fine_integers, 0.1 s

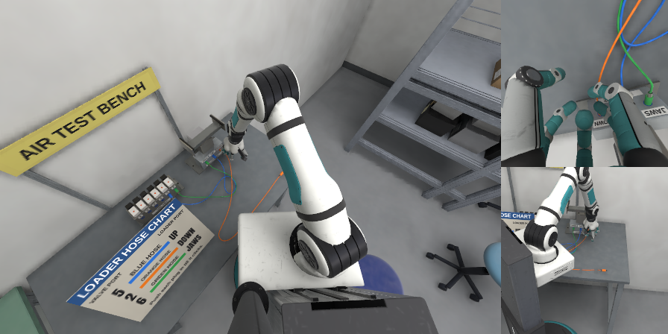R 581 263 931, 16 16 -97, 38 90 21, 53, tips 0 -59 146, 21 -7 147, 14 20 146, 12 -17 93, -21 -7 147. Base. Camera 8 187 1797, 48 -2 -88, -4 -100 0
58111,26288,93111,6158,29421,2838,5326,0,-5936,14637,2137,-726,14668,1408,1953,14647,1195,-1660,9342,-2104,-669,14656,0,0,0

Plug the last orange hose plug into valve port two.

56299,21494,92993,10686,28599,2500,5285,0,-5965,14645,2056,-666,14596,1423,1957,14643,1218,-1703,9401,-2097,-656,14661,-12,14,0
